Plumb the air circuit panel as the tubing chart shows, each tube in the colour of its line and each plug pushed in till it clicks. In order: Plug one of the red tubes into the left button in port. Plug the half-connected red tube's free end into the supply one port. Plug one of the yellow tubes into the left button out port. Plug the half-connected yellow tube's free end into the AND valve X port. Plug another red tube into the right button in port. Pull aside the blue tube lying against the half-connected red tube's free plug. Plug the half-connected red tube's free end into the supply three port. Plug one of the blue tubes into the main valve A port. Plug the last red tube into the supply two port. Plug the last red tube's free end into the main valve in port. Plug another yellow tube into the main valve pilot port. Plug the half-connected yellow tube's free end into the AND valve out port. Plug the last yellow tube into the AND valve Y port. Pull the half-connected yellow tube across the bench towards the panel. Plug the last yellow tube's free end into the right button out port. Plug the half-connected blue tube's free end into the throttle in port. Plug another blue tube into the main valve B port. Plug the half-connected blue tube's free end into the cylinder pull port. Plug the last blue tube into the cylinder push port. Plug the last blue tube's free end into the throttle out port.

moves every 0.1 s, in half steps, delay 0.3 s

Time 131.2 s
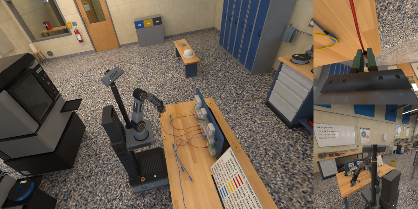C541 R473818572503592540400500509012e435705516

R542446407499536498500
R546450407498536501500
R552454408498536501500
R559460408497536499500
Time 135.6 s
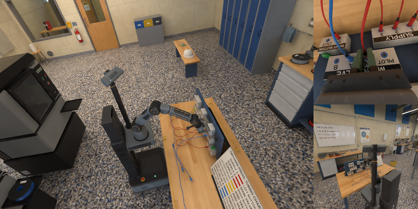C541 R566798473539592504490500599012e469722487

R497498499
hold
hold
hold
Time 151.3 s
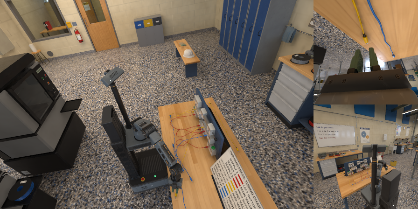C541 R491821358488592462596500470019e454740441

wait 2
R501528497500494500500
R502554496500488500500
R501562497500490500500
R500550500500494500500
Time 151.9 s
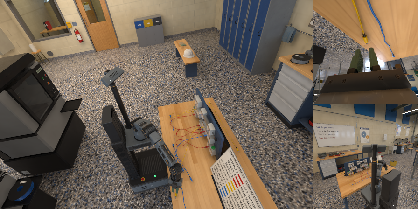C541 R492821358489592462596500471019e454741441

R500536500
R502520499
R500510500
hold
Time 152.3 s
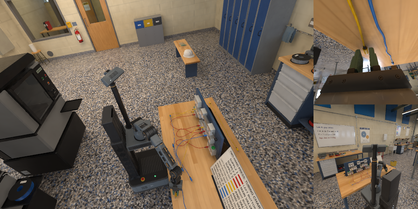C541 R492832358491592461597500477019e455745439

R500506500500500500480
hold
hold
hold
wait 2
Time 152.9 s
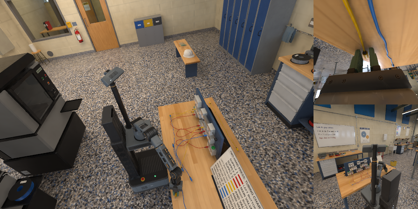C541 R492834358491592461597500477020e455747438

hold
hold
R503472501
R502438503
R506412516500494500500
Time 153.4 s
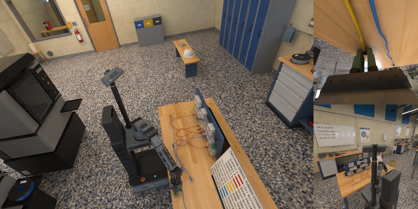C541 R492834358491592461597500477011e455746438

R511412534502488499500
R522436565502480499500
R531466593500472500500
R535484606501468502500
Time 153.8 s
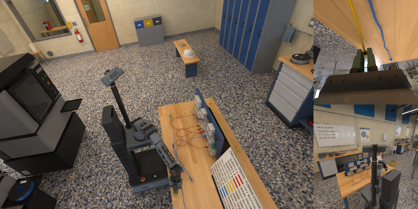C541 R493821360493592461598500480011e453736444

R536486608501466502500
R536484608500466500500
R537484610500466500500
R537486610502466499500
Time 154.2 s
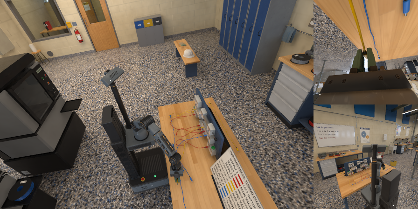C541 R499813380501592460600500501011e452722457

R536486608502466499500
R536486608500466500500
R536486608501466502500
R537486610503466501500
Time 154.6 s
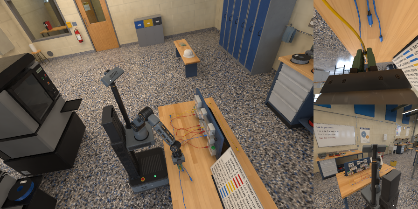C541 R507810404511592461596499527011e449714470

R537486610502466499500
R537486610500466500500
R537484610500466500500
R537484610503466501500
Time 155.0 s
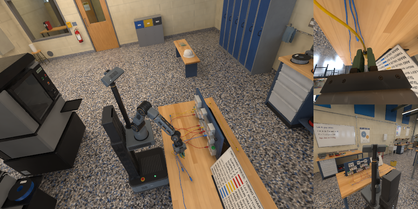C541 R514807424519592465588500547011e447710478

R537486610503466501500
R537486610500466500500
R537484610500466500500
R536484611502466499500
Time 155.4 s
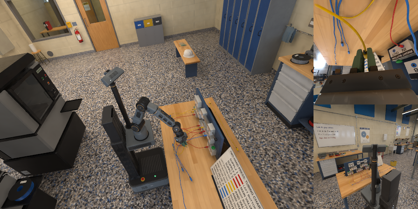C541 R523803451528592472571500570011e445706489

R536486611502466499500
R537486610502466499500
R537486610500466500500
R537488613500466500500
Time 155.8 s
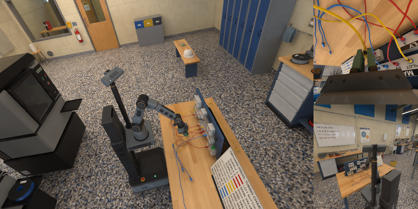C541 R530800474534592479552500586011e444706495

R537492613501466502500
R536494611503464501500
R536496611502464499500
R537498613502466499500
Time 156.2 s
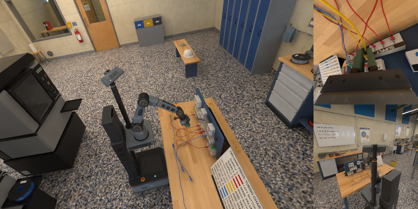C541 R537797495538592487532500595011e446706499

R536502608502468499500
R537504591500472500500
R537506569500478500500
R538508542502488499500
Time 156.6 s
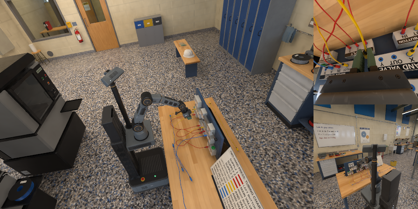C541 R545797522540592499503500600011e454711507

R534510518502496499500
R521506506
hold
hold
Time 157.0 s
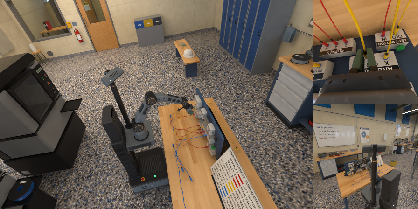C541 R553798535540592504490500600011e460716511

hold
hold
hold
hold
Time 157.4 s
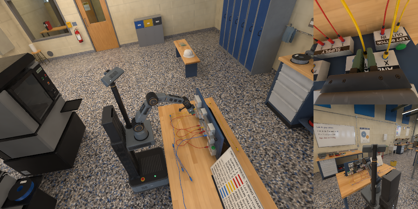C541 R555799535540592504490500600011e461716511

hold
R506500506500498500500
R511500509
R513500508
R513500506
R516500502
R518500502
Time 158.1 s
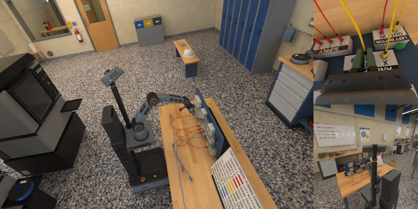C541 R557798536540592504490500599011e463717512

R520500501
R523500502
R520500501
hold
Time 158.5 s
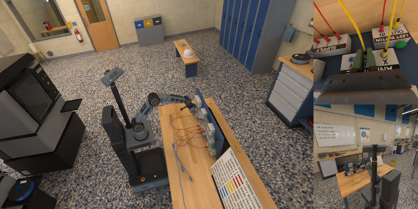C541 R559799537539592504490500599011e465719513

R504500499
R499500498
R497500499
hold
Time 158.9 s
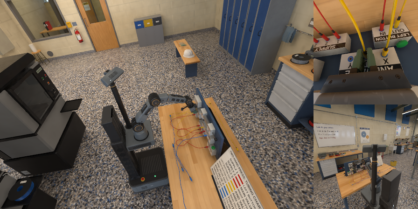C541 R560799537539592504490500599011e466720513

hold
R499498498498500501514
R500498500498500501508
R500500500500500500500
hold
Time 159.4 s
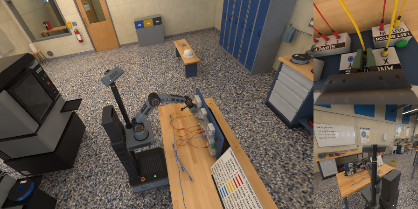C541 R560799537540592504490500599011e465720513

hold
hold
hold
hold
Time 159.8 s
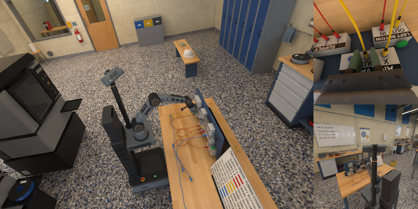C541 R560799537540592504490500599021e465720513

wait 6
R494484494
R482458488500504500500
R474442469501514502500
R473446441499526503500
R477452422499534503500
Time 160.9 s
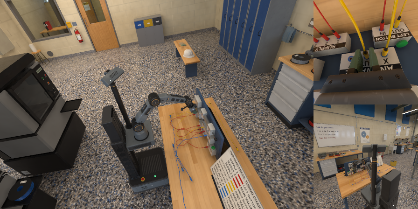C541 R559796536540592504490500599019e463717512

R477456415499536503500
R478458416501538504500
R481458417501538504500
R485456416499538503500
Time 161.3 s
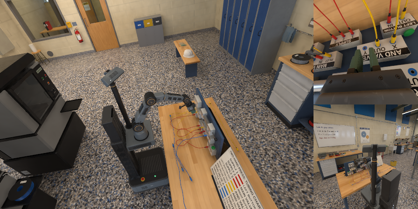C541 R554786525539592498506500600019e457712508

R489456416499538503500
R497458416501538502500
R502458417501538502500
R506458419501538502500
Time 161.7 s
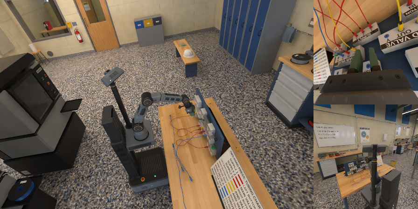C541 R550776507535593488534500594019e451709503

R510458421499538503500
R517458421501538504500
R520458422502536503500
R519460425501534502500
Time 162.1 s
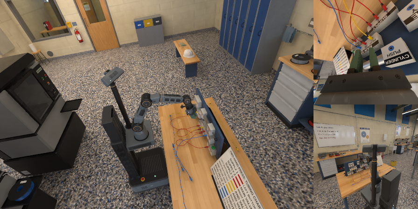C541 R550767489529594480559499581019e451709498

R518464433500532500500
R515472447500526500500
R511480462500518500500
R504488478500510500500
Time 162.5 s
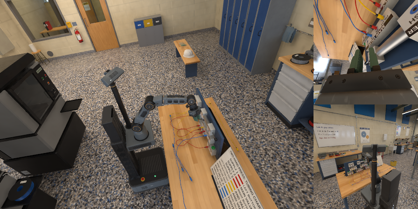C541 R554758472520595474579500562019e459714494

R502496492500504500500
hold
hold
R500496500
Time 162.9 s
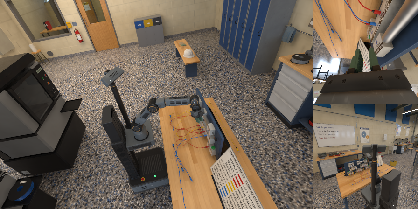C541 R556753463516595472587500549019e465718490

R500484500e500486500
R500470500e500470500
R500458500e500460500
R500450500e503460501
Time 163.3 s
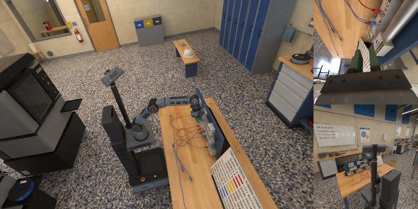C541 R556752463516595472587500549019e465718490

R500452500e503460501
R500456500e502460499
R500460500e500460500
R500462500e500460500
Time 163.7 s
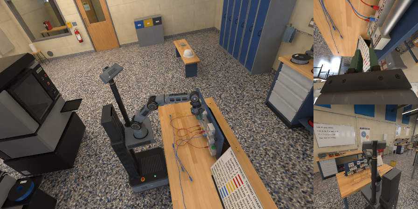C541 R556741463516595472587500549019e465709490

R500462500e500460500
R500460500e500460500
R500460500e500460500
R500464500e500460500
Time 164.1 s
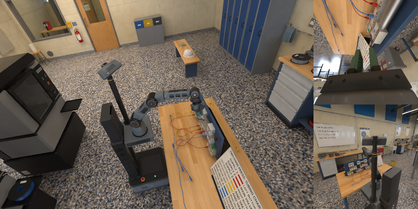C541 R556734463516595472587500549019e466702490

R500474500e498458501
R500488500e498472501
R500496500
hold
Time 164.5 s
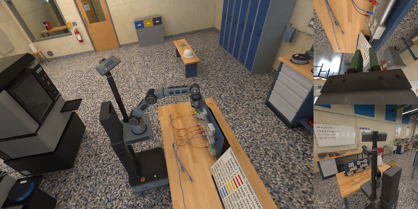C541 R556726463516595472587500549019e466694490

hold
hold
B500500499
B503500493
B509500480
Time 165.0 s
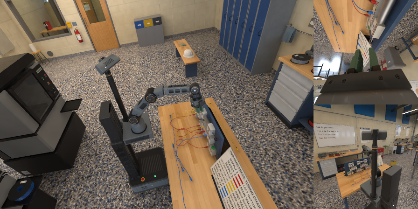C541 R556725463516595472587500549019e465690490

B516500464
R503502498 B521499450
B526499439
R499500496500502500500 B529498432
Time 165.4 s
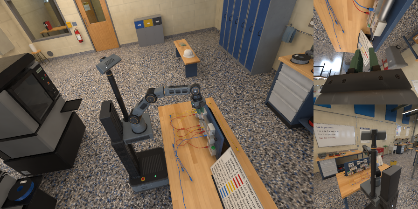C541 R557725458515595471589500546019e467690489

B531498428
B532498427
B531498431
B528498436
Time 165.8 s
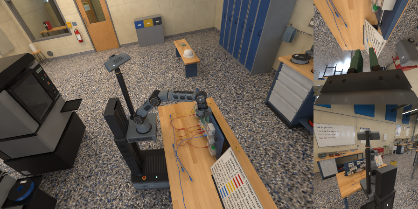C541 R559725431509595469596500528019e475690479

B524498446
B519499459
R499498503 B513499474
B506500488
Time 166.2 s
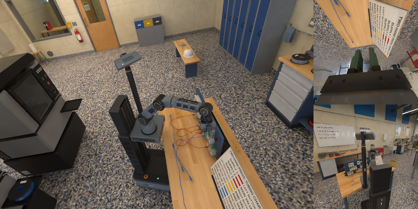C541 R556725401503595468600500508019e483690465

R501498504500498500500 B507500504
B517500521
B532501538
R510504501 B544502553
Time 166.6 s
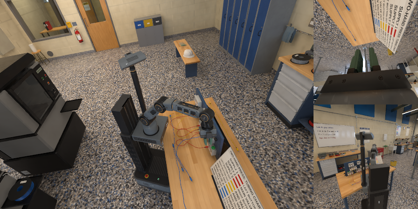C541 R553725391501595468600500501019e486690459

B553503562
R502500503 B558503567
B560503568
B557503565
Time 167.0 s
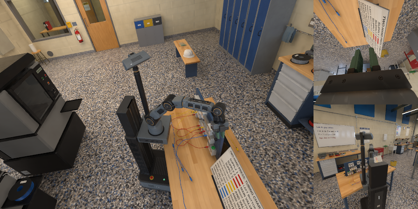C541 R580725404505595468599500514019e502690461

B550503557
B539502545
R496498498 B526501528
R495498496 B512500511
